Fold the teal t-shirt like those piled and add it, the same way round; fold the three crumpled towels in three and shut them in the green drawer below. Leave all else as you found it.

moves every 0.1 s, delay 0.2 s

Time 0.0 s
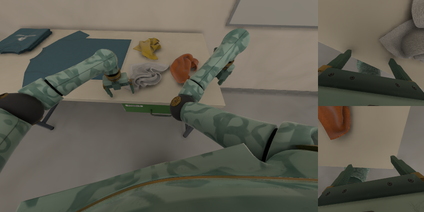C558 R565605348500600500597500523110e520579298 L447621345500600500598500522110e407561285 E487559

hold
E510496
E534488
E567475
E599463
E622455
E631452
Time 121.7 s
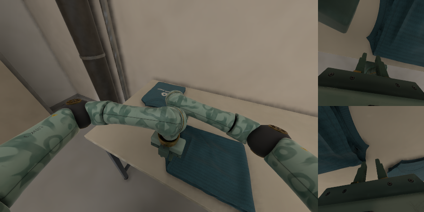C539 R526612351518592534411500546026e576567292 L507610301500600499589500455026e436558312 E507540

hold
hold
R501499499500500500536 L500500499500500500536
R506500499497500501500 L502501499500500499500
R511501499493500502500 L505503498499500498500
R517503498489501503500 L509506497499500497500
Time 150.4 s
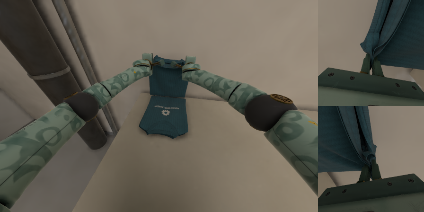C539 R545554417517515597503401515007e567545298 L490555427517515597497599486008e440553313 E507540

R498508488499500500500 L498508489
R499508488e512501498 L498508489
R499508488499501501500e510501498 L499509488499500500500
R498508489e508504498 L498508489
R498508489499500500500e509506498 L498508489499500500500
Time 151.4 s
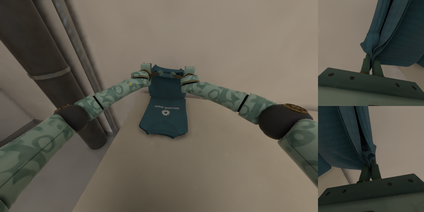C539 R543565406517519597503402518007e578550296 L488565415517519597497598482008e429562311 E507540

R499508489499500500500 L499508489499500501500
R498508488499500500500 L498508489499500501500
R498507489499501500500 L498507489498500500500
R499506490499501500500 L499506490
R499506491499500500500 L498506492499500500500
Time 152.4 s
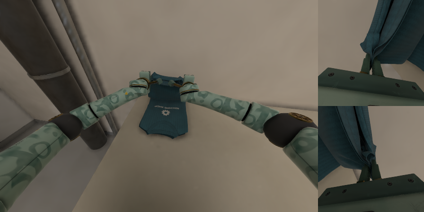C539 R541572397517523596504403523007e583556293 L486573406516523596497597477008e422569307 E507540

hold
hold
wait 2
R500500498500500500500 L499501497499500500500
R500502495 L498504494
R500505492499500500500 L498506492499501500500
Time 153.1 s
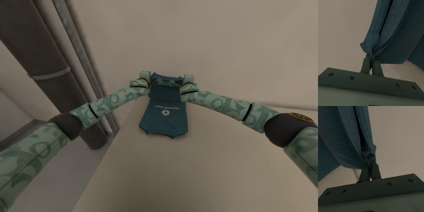C539 R541572396517523596504403523007e584556293 L486573406516523596496597477008e422569307 E507540

R499507491 L498507491
R498510489499500501500 L498509489499500500500
R498512487498500501500 L498511487498500501500
R498513485498500500500 L497513485498500501500e491504495
R498514483498500500500 L497515484498500501500
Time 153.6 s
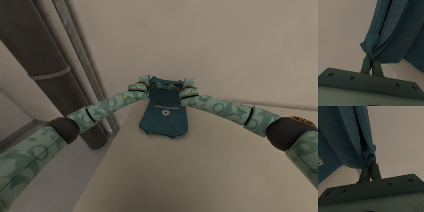C539 R541576393517525595505403525007e586558292 L485577402517526595496597475008e419571305 E507540

R497514483498500501500 L497515484498500500500
R497515484497501501500e504506497 L497515484497500500500
R498515484497501500500 L497515484497500501500
R498514484497500500500 L498514484498500501500
R498515483497500501500 L498515483498500501500
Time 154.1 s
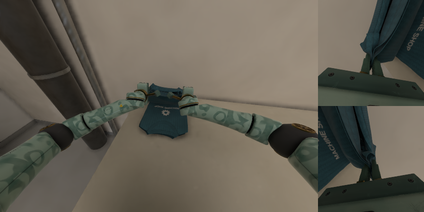C539 R539584384516530594505405529007e588563290 L484585394517530594495595470008e414575302 E507540

R498515483497500501500 L497515484497499501500
R497514484 L497515484497500501500
R498514484497501500500 L498514484497500500500
R498515483497501501500 L498514484497500500500
R498515483497500501500 L497515484497500501500
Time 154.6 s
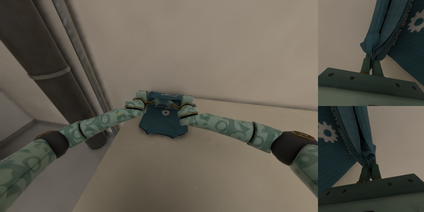C539 R537593375516535592506406534007e590567287 L482594384517535592494594465008e411580298 E507540

R498515484497500501500 L498515484497500501500
R497514484496500501500e502505496 L498515484497500501500
R498514484496500500500e502505496 L497514484497500501500
R498514483497500500500e502507496 L497514484497500501500
R498514483497501501500 L498515484496500501500
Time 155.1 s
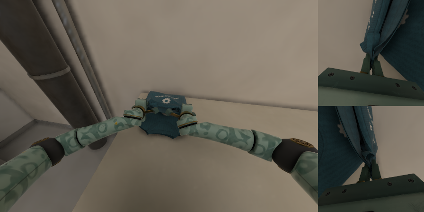C539 R536601367516540590507408539007e592572284 L481602377516540590493592461008e408584294 E507540

R498513484496501501500 L498514484496500501500
R498512485496500501500 L497512485497500501497
R498511486496500501500 L497511486497500500500
R498510488 L498509488497500501500e496500497
R498507490497500500500 L499507490497500501500
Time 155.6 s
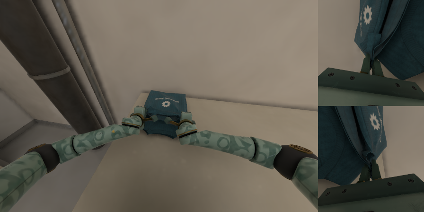C539 R535609358515546587508411546007e593576282 L480610367516546587492589455008e405587290 E507540

R499505492 L499505493
R499504495498500500500 L499504494498500500500
R499502497 L499502497
hold
hold
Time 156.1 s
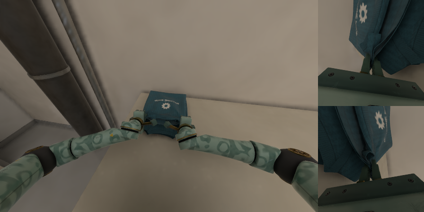C539 R534613354515549586508413549007e593579280 L479613363516549586492587451008e404588288 E507540

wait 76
R500501496 L499500496499499501500
R499502492499501501500 L499501493
R499502490 L499502491
R499502490500500501500 L498503491
R499503491 L499503491
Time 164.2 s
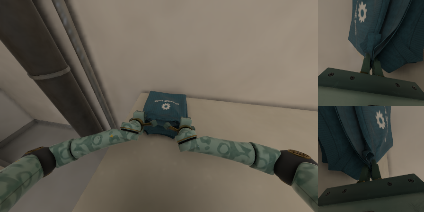C539 R534613352515550585509413549007e593579279 L479614362515550585491587451008e404588288 E507540

R499502493 L499502493
R500501496 L499501496
hold
hold
hold
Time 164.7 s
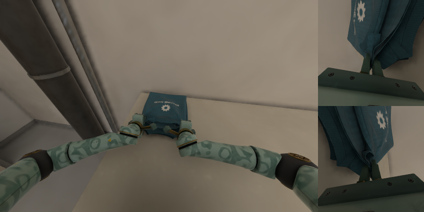C539 R533614349515549586509413549007e593581278 L478615358515550585491587451008e403589286 E507540

R500500498
hold
R500500499
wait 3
R500501497499500500516 L500500497500500500516
R499501495499500499500 L499501496
R499502493 L498501494
